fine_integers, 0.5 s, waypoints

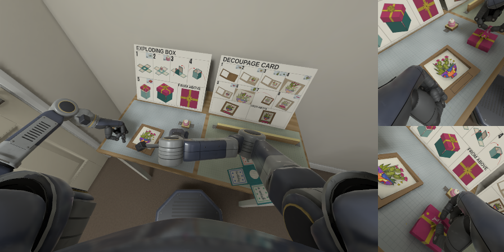R 350 60 57, -1 -1 -100, 100 -3 -1, 3, tips 18 33 106, 18 58 108, 7 45 65, -10 42 58, -22 41 52. L 380 313 46, -46 -22 -86, -73 64 22, 0, tips 21 -44 80, 17 -47 124, 6 -44 74, -10 -40 66, -22 -38 60. Base. Head 0 56. Camera 104 2 581, 56 0 -83, 0 -100 0
34993,5975,5696,22527,21893,-126,295,1772,3343,10636,1834,5808,10755,659,4468,6474,-1039,4166,5785,-2172,4100,5247,38000,31305,4574,11418,-23450,36,0,2122,-4420,8030,1733,-4693,12424,612,-4365,7406,-984,-4028,6618,-2225,-3831,6026,0,0,0,0,9774

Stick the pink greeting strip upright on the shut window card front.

34390,20345,4197,25456,18329,8,0,1763,3614,10450,1857,5435,10566,660,4475,6473,-1056,4183,5774,-2122,4061,5265,38012,31259,4591,11426,-23450,35,0,2076,-4383,8051,1691,-4852,12497,613,-4365,7398,-979,-3976,6615,-2223,-3832,6018,0,17,-1,3,9772
